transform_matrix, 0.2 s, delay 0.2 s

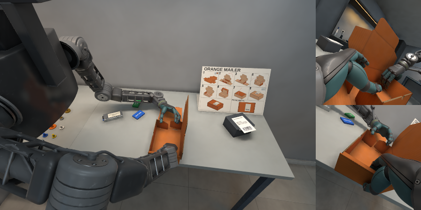R 495 -5 880, 0 1 -100, 11 99 1, 21, tips 15 32 123, 21 68 124, 4 69 124, -12 75 121. L 487 205 933, -4 -96 -27, -93 14 -35, 71, tips 27 -8 125, 21 -94 126, 4 -95 125, -12 -95 121. Base. Camera 505 -424 1607, -9 75 -66, 99 10 -2
right matrix: -0.994 0.111 0.004 0.495 0.111 0.994 0.012 -0.005 -0.002 0.012 -1.000 0.880; gripper: 0.021; thumb: 0.015 0.032 0.123; index: 0.021 0.068 0.124; middle: 0.004 0.069 0.124; ring: -0.012 0.075 0.121
left matrix: -0.373 -0.927 -0.043 0.487 -0.234 0.139 -0.962 0.205 0.898 -0.349 -0.269 0.933; gripper: 0.071; thumb: 0.027 -0.008 0.125; index: 0.021 -0.094 0.126; middle: 0.004 -0.095 0.125; ring: -0.012 -0.095 0.121
base: 0.000 0.000 0.000

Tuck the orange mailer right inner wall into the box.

right matrix: -0.994 0.111 0.007 0.493 0.111 0.993 0.037 -0.008 -0.003 0.037 -0.999 0.879; gripper: 0.000; thumb: 0.016 0.043 0.120; index: 0.020 0.059 0.123; middle: 0.004 0.064 0.124; ring: -0.012 0.072 0.121
left matrix: -0.380 -0.924 -0.042 0.484 -0.234 0.140 -0.962 0.203 0.895 -0.356 -0.269 0.926; gripper: 0.080; thumb: 0.015 0.000 0.124; middle: 0.004 -0.094 0.125; ring: -0.013 -0.095 0.122
